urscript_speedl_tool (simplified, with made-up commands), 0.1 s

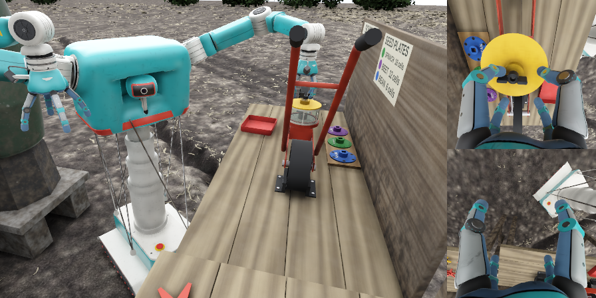R -416 285 677, 0 100 -1, 75 0 66, 126, tips 0 -73 123, 72 0 123, 0 72 123, -72 0 123. L 309 332 1077, 0 100 -1, -86 -1 -51, 69, tips 0 41 123, 42 0 123, 0 -41 123, -41 0 123. Base. Camera 1302, 1 47 88, 100 -1 0

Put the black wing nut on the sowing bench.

right: speedl(in_tool([0.000, 0.000, 0.000, 0.00, 0.00, 0.00]), a=5)
right: rq_move(0)
right: set_thumb([0.000, 0.000, 0.000])
right: set_index([0.000, 0.000, 0.000])
right: set_middle([0.000, 0.000, 0.000])
right: set_ring([0.000, 0.000, 0.000])
left: speedl(in_tool([0.055, 0.011, 0.014, 0.00, -0.01, 0.26]), a=5)
left: rq_move(127)
left: set_thumb([0.000, -0.051, 0.000])
left: set_index([-0.051, 0.000, 0.001])
left: set_middle([0.000, 0.053, 0.000])
left: set_ring([0.053, 0.000, 0.000])
set_base([0.000, 0.000, 0.00])
